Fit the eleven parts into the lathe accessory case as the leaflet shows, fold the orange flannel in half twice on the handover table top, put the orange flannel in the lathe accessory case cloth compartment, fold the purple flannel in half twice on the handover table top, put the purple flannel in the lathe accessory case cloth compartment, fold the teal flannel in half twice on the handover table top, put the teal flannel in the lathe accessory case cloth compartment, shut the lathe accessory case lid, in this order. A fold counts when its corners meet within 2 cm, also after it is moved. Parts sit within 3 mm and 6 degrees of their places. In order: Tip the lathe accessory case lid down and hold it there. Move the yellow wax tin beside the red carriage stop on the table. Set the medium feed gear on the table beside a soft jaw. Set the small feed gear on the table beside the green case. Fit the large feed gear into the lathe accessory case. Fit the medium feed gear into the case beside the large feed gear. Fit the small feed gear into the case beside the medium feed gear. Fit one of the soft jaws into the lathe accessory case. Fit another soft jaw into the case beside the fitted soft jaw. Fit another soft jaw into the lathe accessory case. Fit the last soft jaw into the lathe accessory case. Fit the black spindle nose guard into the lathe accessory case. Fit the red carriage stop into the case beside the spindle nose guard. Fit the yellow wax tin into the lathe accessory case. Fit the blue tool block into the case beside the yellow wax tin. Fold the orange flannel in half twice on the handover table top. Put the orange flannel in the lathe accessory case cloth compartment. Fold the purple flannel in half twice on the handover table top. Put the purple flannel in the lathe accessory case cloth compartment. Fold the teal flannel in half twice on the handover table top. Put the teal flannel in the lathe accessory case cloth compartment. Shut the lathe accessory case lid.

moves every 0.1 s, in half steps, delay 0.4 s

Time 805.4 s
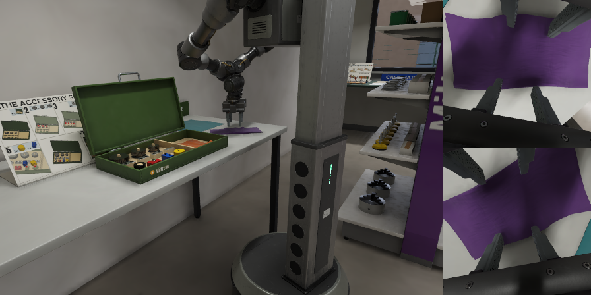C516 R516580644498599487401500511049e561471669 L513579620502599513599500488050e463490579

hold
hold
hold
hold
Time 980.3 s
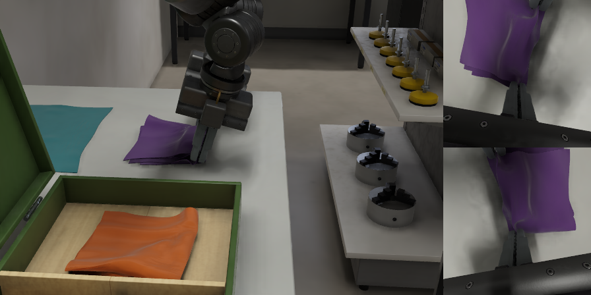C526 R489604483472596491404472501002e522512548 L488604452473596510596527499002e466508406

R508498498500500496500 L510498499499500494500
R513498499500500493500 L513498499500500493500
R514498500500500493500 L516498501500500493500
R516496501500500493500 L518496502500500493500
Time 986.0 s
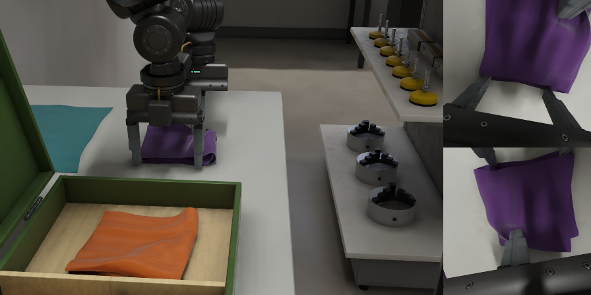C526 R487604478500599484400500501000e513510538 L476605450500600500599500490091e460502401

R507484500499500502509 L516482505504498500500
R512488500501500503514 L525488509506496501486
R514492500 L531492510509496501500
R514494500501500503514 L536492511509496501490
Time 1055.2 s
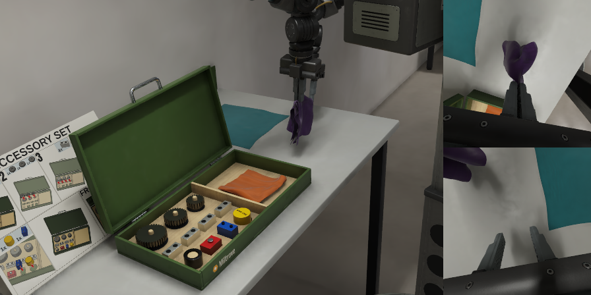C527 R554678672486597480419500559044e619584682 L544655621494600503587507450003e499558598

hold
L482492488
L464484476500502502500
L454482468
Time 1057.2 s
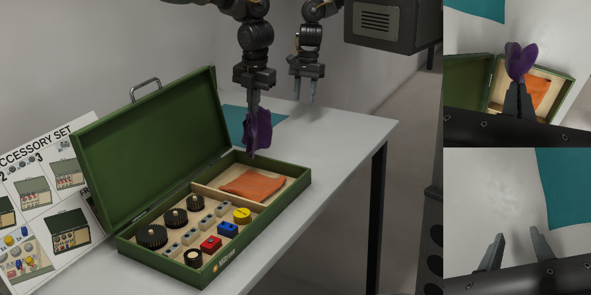C527 R554678672486597480419500559044e619584683 L507650594491599506583511446003e468550563

L460506476502502504500
L460508478
L460506478502500502500
L462508478e494500458
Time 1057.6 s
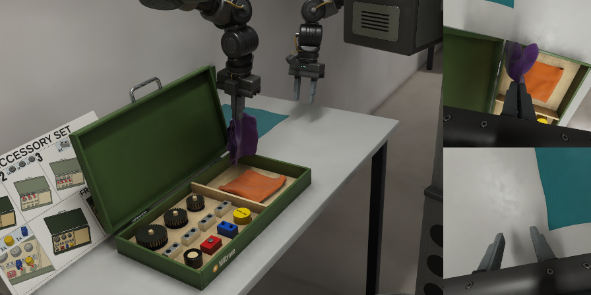C527 R554678672486597480419500559044e619584682 L496650586490599507582512445003e463549548

L468510480502502502500e494496464
L476516488e498504476
L484520498
L490524502500500502500
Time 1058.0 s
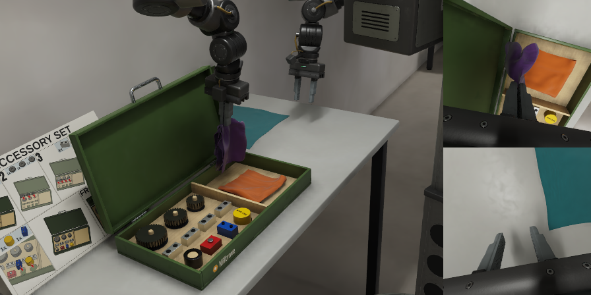C527 R554678672486597480419500559044e619584682 L488652581488599508582515444003e461550538

L494526504502500504500
L496528504
L496526504
L496516502
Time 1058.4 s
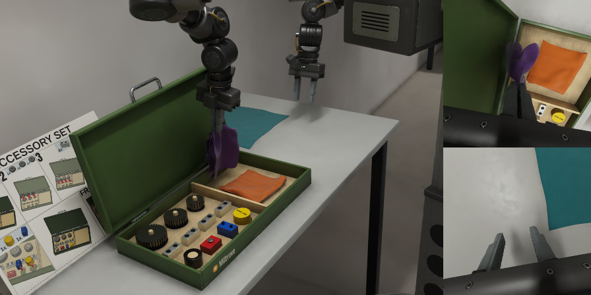C527 R554677672486597480419500559044e619584682 L482655579487599509581516443003e460551533

hold
hold
hold
hold
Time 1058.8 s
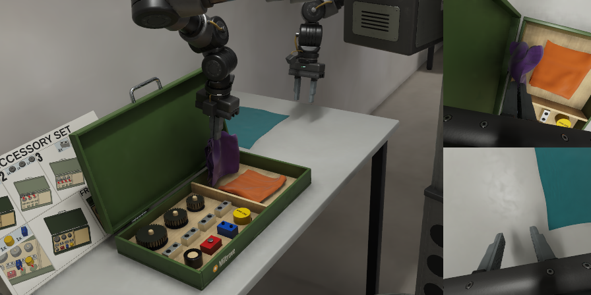C527 R554678672486597480419500559044e619584682 L481660579486598510581517444003e460555533

hold
L502498502
hold
hold
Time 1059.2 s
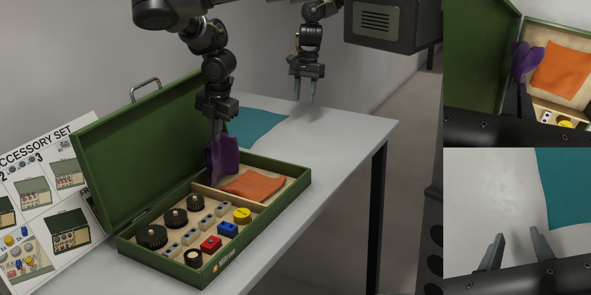C527 R554678672486597480419500559044e619584682 L481661580486598510581517444003e460556533

hold
hold
hold
hold
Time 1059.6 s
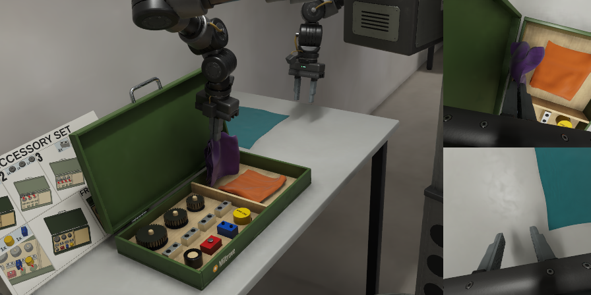C527 R554678672486597480419500559044e619584682 L481661580486598510581517444003e460555534

hold
hold
hold
hold
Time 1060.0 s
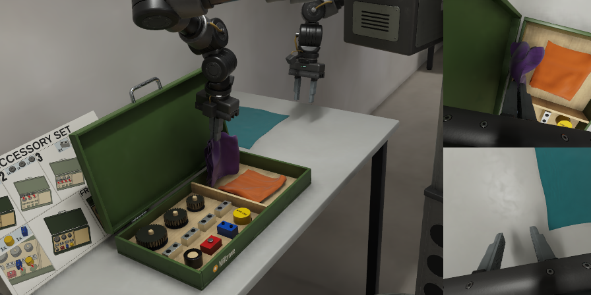C527 R554678672486597480419500559044e619584682 L481661580486598510581517444003e461555534

hold
L504508496
L508516494502500502500
L512518492
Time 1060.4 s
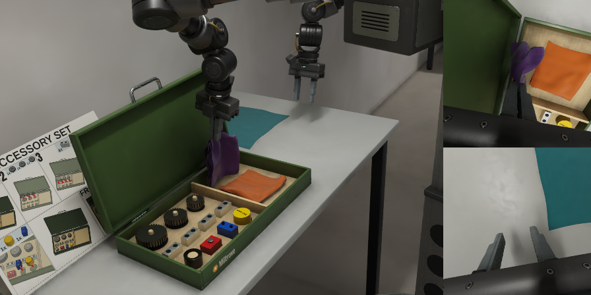C527 R554678672486597480419500559044e619584682 L481661580486598510581517444003e461555534

L514516492502500502500
L516514488
L518512486502500502500
L520510484502500502500e502522486
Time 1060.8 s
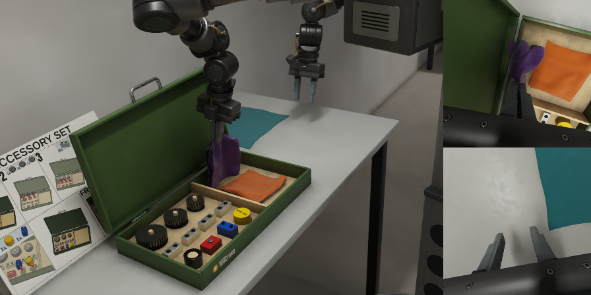C527 R554678672486597480419500559044e619584682 L482663579485598510581518444003e461557533

L524510484e506528490
L522512484502500502500
L522512484
L522514484500500502500
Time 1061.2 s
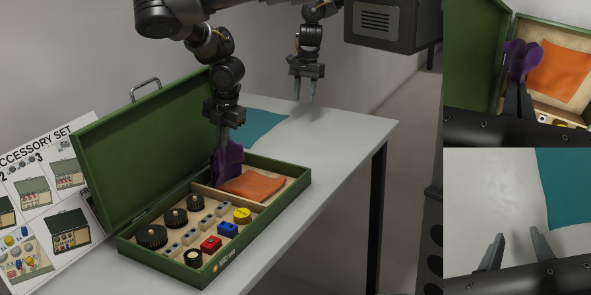C527 R554678672486597480419500559044e619584682 L485666577484598511580520444003e461560533

L522514486500500502500
L522514486
L520512484502502502500
L512506490
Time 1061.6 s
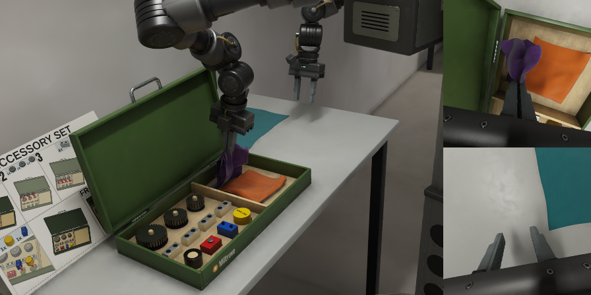C527 R554678672486597480419500559044e619584682 L490668573483598512580521444003e462565531

hold
hold
hold
hold
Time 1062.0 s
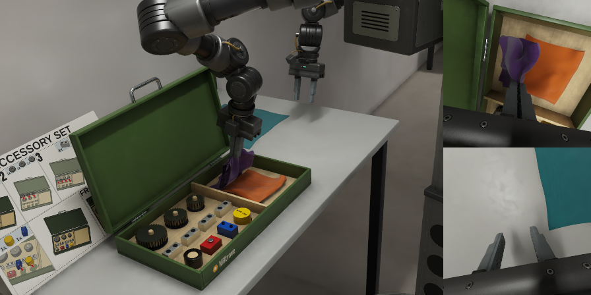C527 R554678672486597480419500559044e619584682 L494671570482597513580522444003e462568531

L508510494
L516522486500500502500
L522526484502500504500
L522526484
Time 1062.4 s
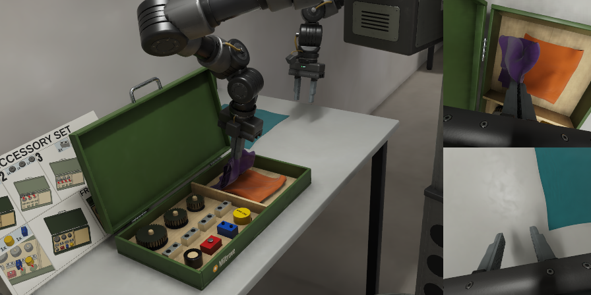C527 R554678672486597480419500559044e619584682 L494671570482597513580523444003e463569531

L522526486502500502500
L520524486502500502500
L518524486502500504500
L516524488
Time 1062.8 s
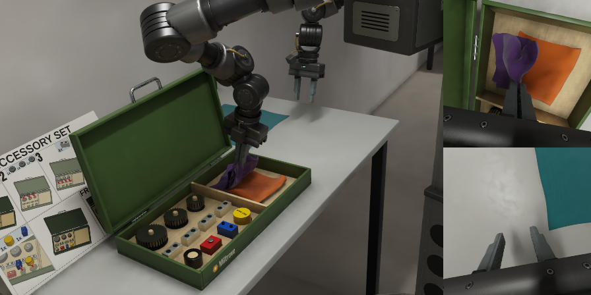C527 R554678672486597480419500559044e619584682 L497675568480597514579524444003e464572531

L516524490502500502500
L514522490502500502500
L514522490502500502500e510528476
L514522490502500502500e512530474
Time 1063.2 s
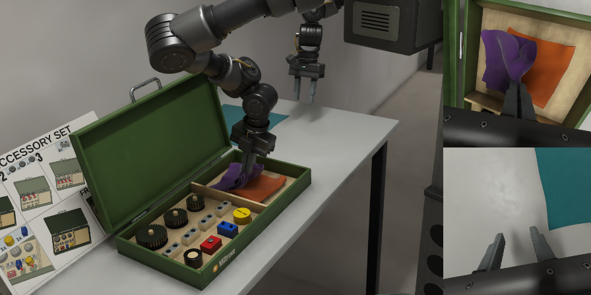C527 R554678672486597480419500559044e619584682 L501680565478596515579526444003e465578530

L512522490502500502500
L512520490
L510516492
L508512496
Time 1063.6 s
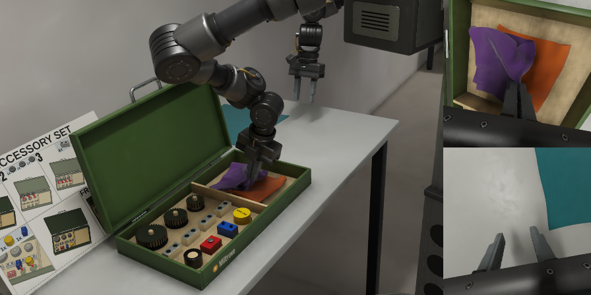C527 R554678672486597480419500559044e619584682 L504685563477596515579528445003e467583528

L506510496
L506508496
hold
hold
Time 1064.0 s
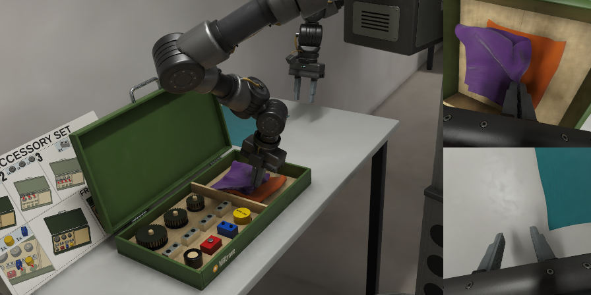C527 R554678672486597480419500559044e619584682 L506689561476596516578529445003e469587525

hold
hold
L500488502
L498476502
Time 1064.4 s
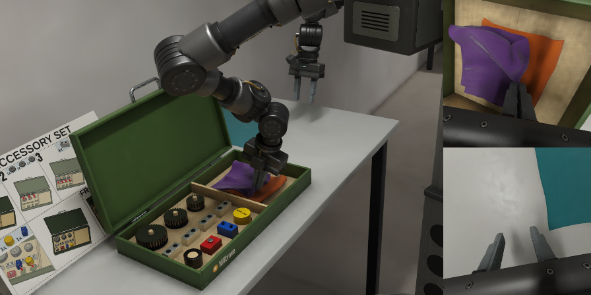C527 R554678672486597480419500559044e619584682 L507690561476596516578529445003e470589524

L496468500
L496468500
L496470500
L496470502
L494472500
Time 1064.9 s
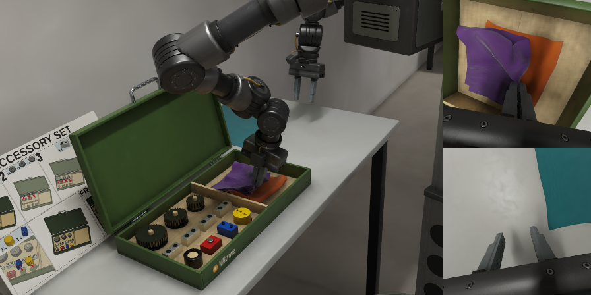C527 R554678672486597480419500559044e619584682 L507687561477596516578529445003e469587524

L492472502
L492472502
L492472502500500502500
L492472502
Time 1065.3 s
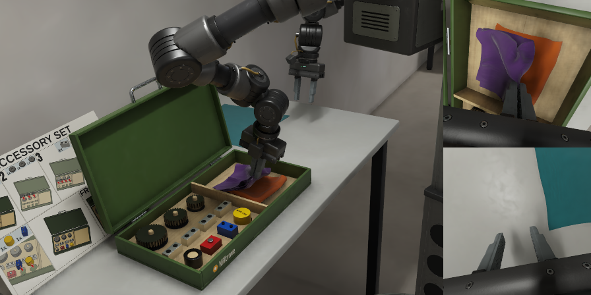C527 R554678672486597480419500559044e619584682 L506681561477596517578529445003e468584525

L492474502
L494484502500500500500
L498494500
hold
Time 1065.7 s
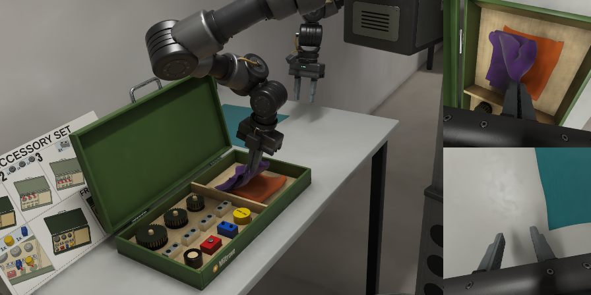C527 R554678672486597480419500559044e619584682 L504675562476596517578529445003e466581527

hold
hold
hold
L504508496e500502500
